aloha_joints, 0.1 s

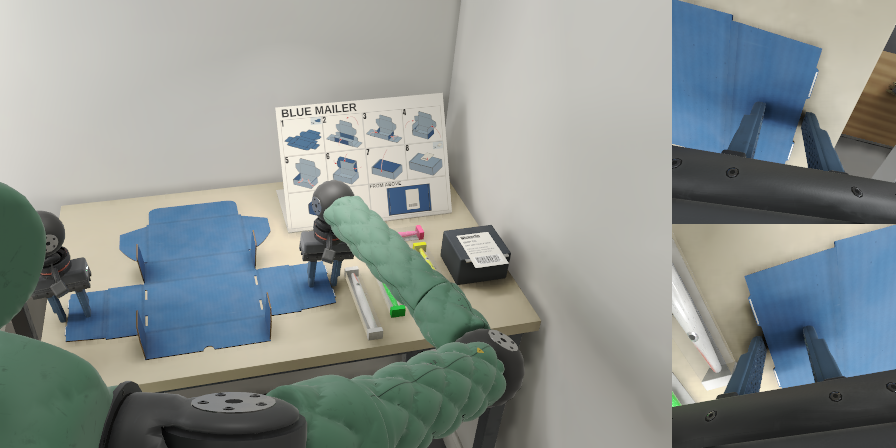R joints 53 39 -57 81 67 -90 19, 878 -300 865, -2 10 -99, -24 97 10, 41. L joints 48 43 -59 102 63 -90 64, 754 207 867, 2 -10 -99, -24 96 -10, 40. Torso joints 772. Base. Camera -293 -334 1880, 81 0 -59, 2 -100 2
[0.831, 0.750, -1.032, 1.786, 1.104, -1.563, 1.112, 0.36, 0.934, 0.688, -0.997, 1.407, 1.170, -1.570, 0.330, 0.37, 0.772, 0.000, 0.000, 0.000]

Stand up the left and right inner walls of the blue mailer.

[0.827, 0.746, -1.034, 1.779, 1.100, -1.557, 1.109, 0.36, 0.931, 0.684, -0.998, 1.401, 1.168, -1.565, 0.328, 0.37, 0.772, 0.000, 0.000, 0.000]
